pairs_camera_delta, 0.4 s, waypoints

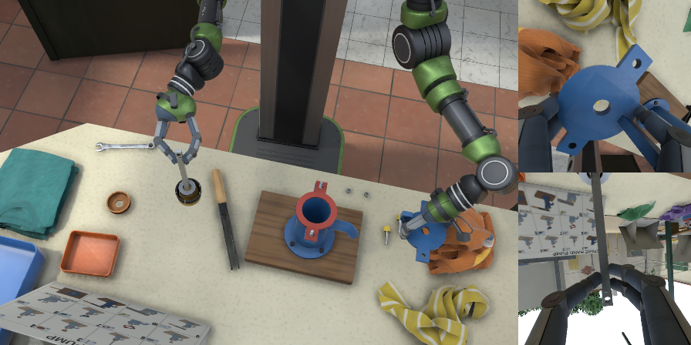R -173 -34 1103, 11 97 -20, 99 -10 6, 6, tips 0 -11 144, 12 12 146, -12 12 146. L 379 137 1189, -19 52 83, -92 20 -33, 66, tips 0 43 143, 12 -41 145, -12 -39 145. Camera 1277, 1 -46 -89

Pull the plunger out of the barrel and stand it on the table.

R: position x=-45 y=+25 z=+73 rotation rx=-0.9 ry=-2.5 rz=-4.7 grip=-6 thumb thumb_x=+0 thumb_y=+21 thumb_z=-11 index index_x=+0 index_y=-22 index_z=-10 middle middle_x=+0 middle_y=-20 middle_z=-10 | L: position x=+0 y=-1 z=-2 rotation rx=+0.0 ry=+0.1 rz=+0.0 grip=-15 thumb thumb_x=+0 thumb_y=-29 thumb_z=-7 index index_x=+0 index_y=+21 index_z=-2 middle middle_x=+0 middle_y=+15 middle_z=-2
